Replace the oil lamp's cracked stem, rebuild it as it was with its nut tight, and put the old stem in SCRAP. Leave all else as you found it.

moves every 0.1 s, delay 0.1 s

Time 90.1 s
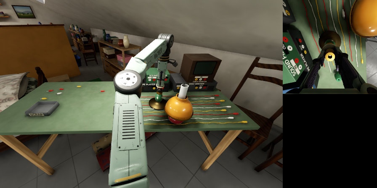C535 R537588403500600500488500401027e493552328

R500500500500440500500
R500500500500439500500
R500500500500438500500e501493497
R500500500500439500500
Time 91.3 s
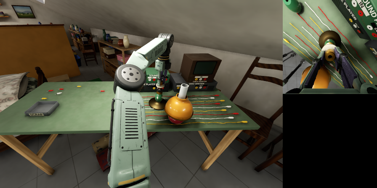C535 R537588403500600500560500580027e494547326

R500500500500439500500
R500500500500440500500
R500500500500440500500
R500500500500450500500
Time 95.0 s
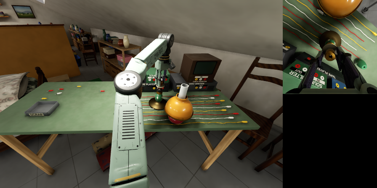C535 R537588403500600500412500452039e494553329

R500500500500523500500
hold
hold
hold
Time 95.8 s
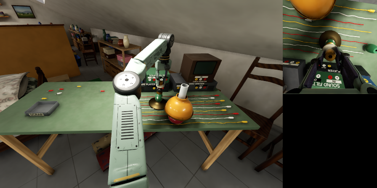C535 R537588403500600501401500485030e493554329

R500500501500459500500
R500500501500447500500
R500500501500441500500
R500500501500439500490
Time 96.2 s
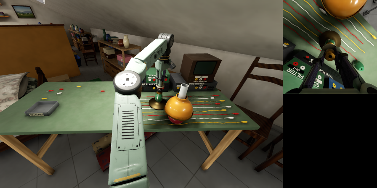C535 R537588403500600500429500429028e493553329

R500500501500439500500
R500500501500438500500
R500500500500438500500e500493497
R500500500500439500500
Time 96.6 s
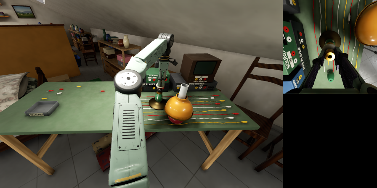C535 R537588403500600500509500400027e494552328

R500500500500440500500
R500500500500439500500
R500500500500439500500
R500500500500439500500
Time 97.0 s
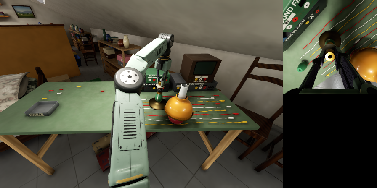C535 R537588403500600500582500443027e494550327

R500500500500439500500
R500500500500439500500
R500500500500440500500
R500500500500438500500
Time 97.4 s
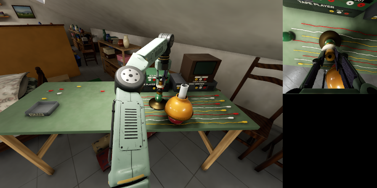C535 R537588403500600500597500526027e494548327

R500500500501439500500
R500500500501439500500
R500500500500439500500
R500500500500438500500
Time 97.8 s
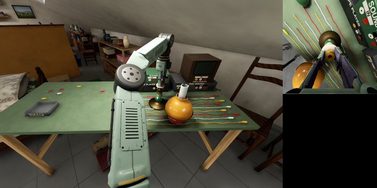C535 R537588403500600500541500591027e494546326

R500500500500439500500
R500500500500440500500
R500500500500448500500
R500500500500460500500
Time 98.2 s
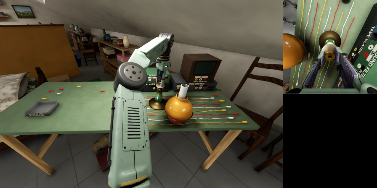C535 R537588403500600500459500591027e495545325

R500500500500476500500
hold
hold
hold
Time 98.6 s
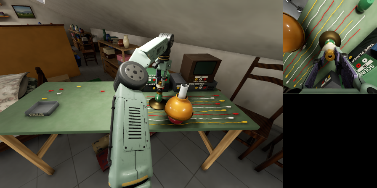C535 R537588403500600500435500576027e496544325

R500500500500501500512
R500500500500503500500
R500500500500513500500
R500500500500526500500
R500500500500541500500
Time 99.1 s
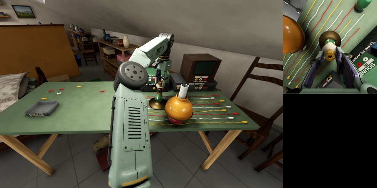C535 R537588403500600500441500581040e496544325

R499500500500553500500e498501500
R499501500500560500500
R499500500500561500500
R500500500500561500500
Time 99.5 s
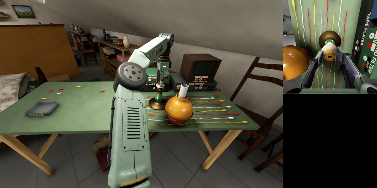C535 R537588403500600500506500600039e495545325

R500500500500560500500
R500500500500561500500
R500500501500561500500
R500500501500560500500
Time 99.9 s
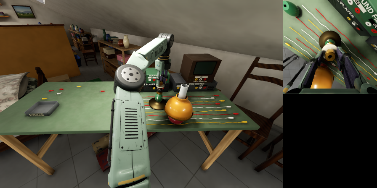C535 R537588403500600500581500558039e494547326

R500500500500561500500
R500500500500560500500
R500500500500561500500
R501500501500561500500
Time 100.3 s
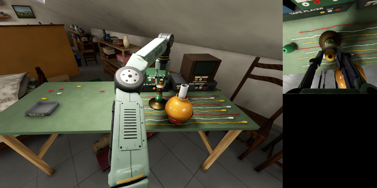C535 R537588403500600500597500476039e494549327

R501500501500560500500
R501500500500561500500
R500500500500560500500
R500500500500561500500
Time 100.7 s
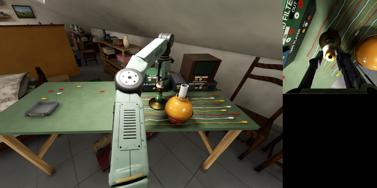C535 R537588403500600500544500410040e494551328

R500500500500561500500
R501500500500562500500
R500500500500561500500
R501501500500562500500
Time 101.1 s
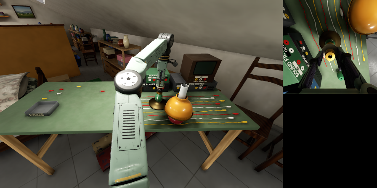C535 R537588403500600500460500408039e494552328

R500501500500559500500
R500500499500551500500
R500499499500540500500
R500500500500524500500
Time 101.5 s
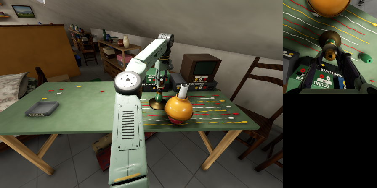C535 R537588403500600500406500467039e493554329

hold
hold
hold
R500500500500499500481
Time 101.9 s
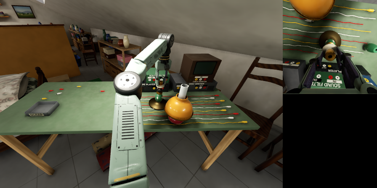C535 R537588403500600500401500488039e493554329

R500500500500497500500
R500500500500487500500
R500499500500474500500
R500499500500459500500
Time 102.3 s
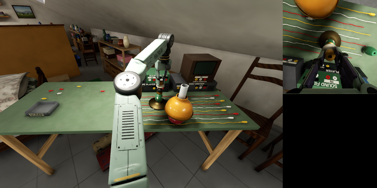C535 R537588403500600500403500475028e493554329

R500499500500447500500
R500499500500440500500
R500499500500439500490
R500499500500438500500
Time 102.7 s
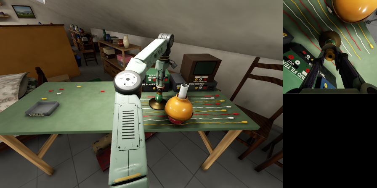C535 R537588403500600500446500416028e493553329

R500499500500438500500
R500499500500439500500e501493497
R500499500500438500500
R500499500500439500500
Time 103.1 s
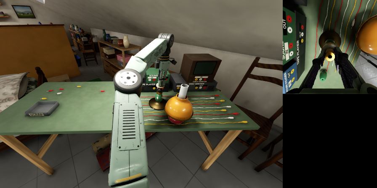C535 R537588403500600500531500405027e493551328

R500499500500439500500
R500499500500439500500
R500499500500439500500
R500499500500440500500
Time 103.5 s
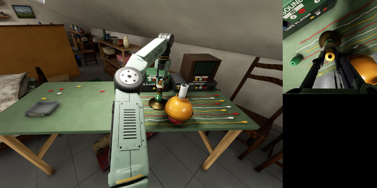C535 R537588403500600500593500463027e493549327

R500499500500439500500
R500499500500439500500
R500499500500440500500
R500499500500439500500
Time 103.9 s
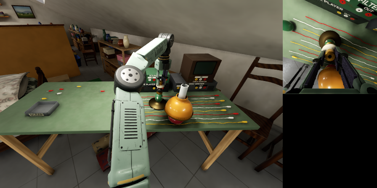C535 R537588403500600500588500547027e494548326

R500499500500438500500
R500499500500439500500
R500499500500439500500
R500499500500440500500
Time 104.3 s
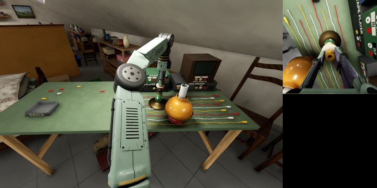C535 R537587403500600500520500598027e494546326

R500499500500441500500
R500499500500449500500
R500499500500460500500
R500499500500477500500
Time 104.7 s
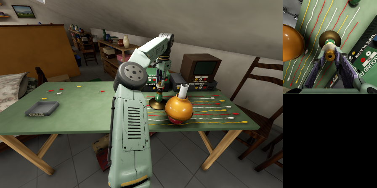C535 R537587403500600500446500584027e495544325

R500499500500491500500
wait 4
R500499499
hold
hold
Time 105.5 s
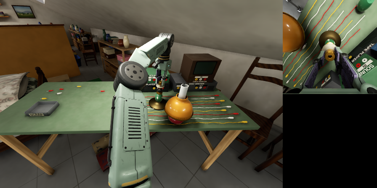C536 R537587403500600500435500576027e496544325

R501498499500500500512
R500498499500503500500
R500498499500513500500
R500500500500526500500
R500501500500542500500
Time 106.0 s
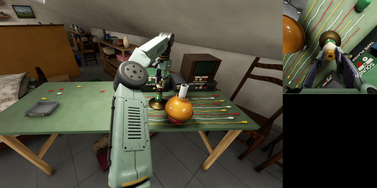C535 R537587403500600500440500580038e495544325

R499501500500555500500
R499500500500561500500
R500501501500562500500
R500500500500562501500
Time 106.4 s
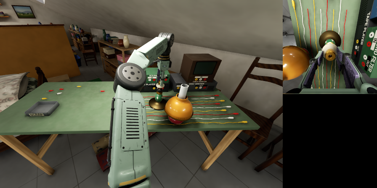C535 R537587403500600500507500600040e494546326

R500500500500561500500e500501500
R500500500500561500500
R500500501500562500500
R500500500500562500500
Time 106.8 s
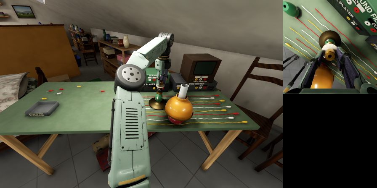C535 R537587403500600500582500557040e494547326

R500500500500562500500
R500500500500562500500
R500500501500563500500
R500500501500562500500
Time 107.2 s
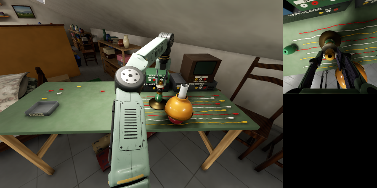C535 R537587403500600500596500472040e494549327

R500500500500561500500
R501500500500562500500
R501500500500563500500
R501500500500563500500
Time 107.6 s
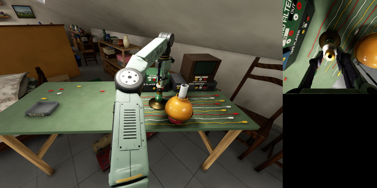C535 R537587403500600500540500408040e494550328

R500500500500561500500
R500500500500561500500
R500500500500561500500
R500500500500562500500
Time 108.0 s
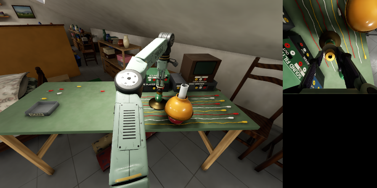C535 R537587403500600500453500412040e494552328

R500501500500562500500
R500501499500563500500
R500500499500561500500
R500499500500552500500
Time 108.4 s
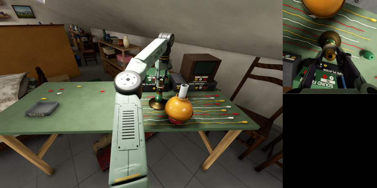C535 R537587403500600500402500480040e494553329

R500499500500541500500
R501500500500523500500
hold
R500501500500501500500
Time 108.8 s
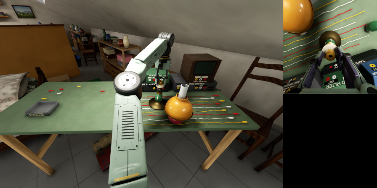C535 R537587403500600500408500538040e494554329

hold
R500500500
R500500500500500500481
hold
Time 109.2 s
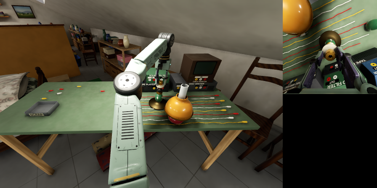C535 R537587403500600500408500539040e494554329

R500500500500497500500
R500500500500487500500
R501500500500475500500
R501500500500460500500
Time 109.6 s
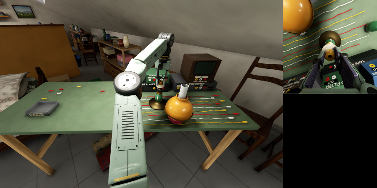C535 R537587403500600500405500533028e494554329

R501500500500447500500
R501500500500442500490
R500500500500440500500
R500500500500440500500
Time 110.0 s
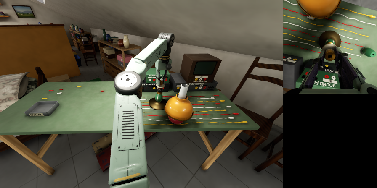C535 R537587403500600500406500466028e494553329

R500500500500440500500
R500500500500440500500
R500500500500441500500
R500500500500441500500
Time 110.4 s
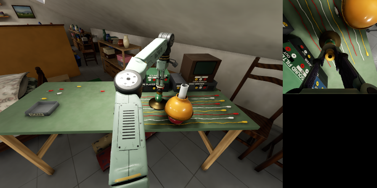C535 R537587403500600500465500406027e494552328

R500500500500441500500
R500500500500441500500e500493497
R500500500500441500500
R500500500500441500500
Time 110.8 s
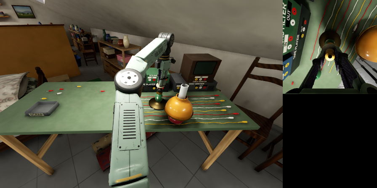C535 R537587403500600500547500412027e494551328

R500500500500440500500
R500500500500440500500
R500500500500441500500
R500500500500441500500
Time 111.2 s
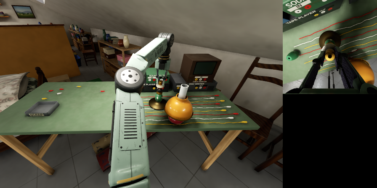C535 R537587403500600500597500477027e494549327

R500500499500440500500
R500500499500440500500
R500500500500442500500
R501500500500450500500
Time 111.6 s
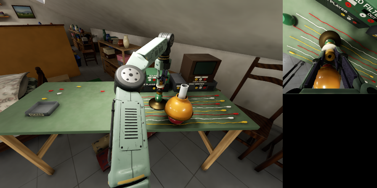C535 R537587403500600500581500558027e494547326

R501500500500461500500
R500499500500478500500
R500498500500492500500
R500497500
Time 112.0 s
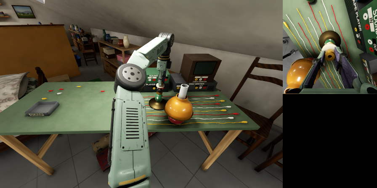C535 R537587403500600500537500593027e495546326

R500497499
hold
hold
R500499500
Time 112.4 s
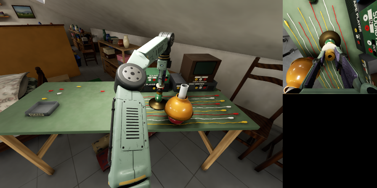C535 R537586403500600500536500593027e495546326

hold
R500498500
R500492500
R499484500500501500500
R495481501500505500500
R489484502500511500500
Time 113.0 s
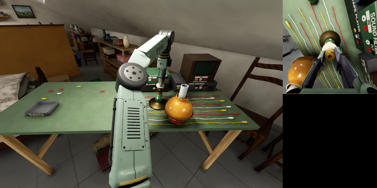C535 R537583403500600500537500593027e497545325

R479498506500521500500
R468512508500531500500
R457523511500542500500
R450528512500549500500
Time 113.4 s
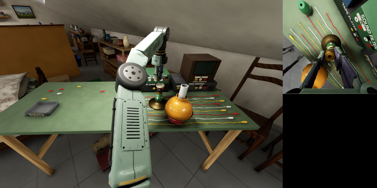C535 R529582405500600500561500579027e494546326

R452535512500548500500
R457543511501543500500
R468549508501533500500
R478551505500523500500
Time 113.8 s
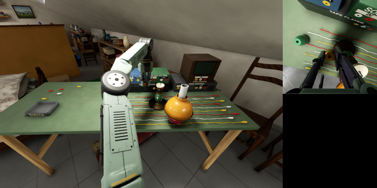C535 R509596410500600500597500524027e481553326

R487553503500514500500
R493552502500507500500
R498544501
R499535500
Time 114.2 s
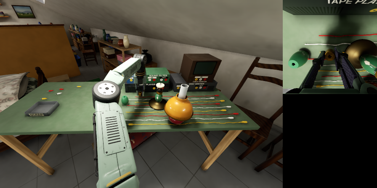C535 R503618412500600500600500501027e472563327

R500524500501500500500
R500515500
hold
R500502499
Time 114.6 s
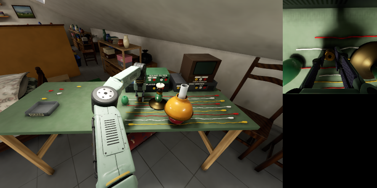C535 R503630412500600500600500500027e470568327

hold
R500500500
R500500500500500500540
R500500500
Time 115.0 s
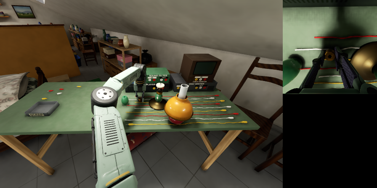C535 R503630412500600500600500500027e470568327

hold
hold
hold
hold
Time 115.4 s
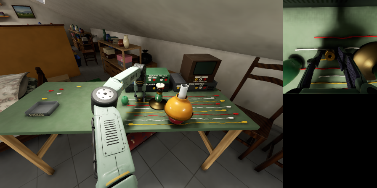C535 R503630412500600501600500500052e470568327

hold
hold
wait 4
R500498500
R500492500
